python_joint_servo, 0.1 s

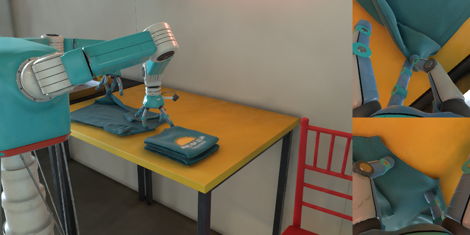R joints 101 41 -110 90 -74 58 55, 493 -152 14, 0 1 -100, -99 -11 0, 71, tips 0 -42 123, 96 0 108, 0 43 123, -96 0 109. L joints 82 37 -74 50 -77 100 -138, 547 234 57, -33 -8 -94, -92 -21 34, 0, tips 0 6 125, 76 0 122, 0 -5 127, -81 0 120. Torso joints 377. Base. Camera -354 -1146 534, 65 67 -36, 71 -70 -1
right.servo_j([1.758, 0.714, -1.918, 1.572, -1.289, 1.005, 0.960])
right.gripper.move(0.071)
right.move_thumb(0.000, -0.042, 0.123)
right.move_index(0.096, 0.000, 0.108)
right.move_middle(0.000, 0.043, 0.123)
right.move_ring(-0.096, 0.000, 0.109)
left.servo_j([1.435, 0.645, -1.290, 0.869, -1.348, 1.737, -2.407])
left.gripper.move(0.000)
left.move_thumb(0.000, 0.006, 0.125)
left.move_index(0.076, 0.000, 0.122)
left.move_middle(0.000, -0.005, 0.127)
left.move_ring(-0.081, 0.000, 0.120)
torso.move(0.377)
base.move(0.000, 0.000, 0.000)

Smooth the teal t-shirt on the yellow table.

right.servo_j([1.755, 0.713, -1.921, 1.573, -1.294, 1.000, 0.965])
right.gripper.move(0.073)
right.move_index(0.097, 0.000, 0.108)
right.move_middle(0.000, 0.044, 0.123)
left.servo_j([1.442, 0.642, -1.297, 0.862, -1.377, 1.702, -2.424])
left.move_thumb(0.000, -0.007, 0.117)
left.move_index(0.075, 0.000, 0.122)
left.move_middle(0.000, 0.016, 0.116)
left.move_ring(-0.084, 0.000, 0.117)
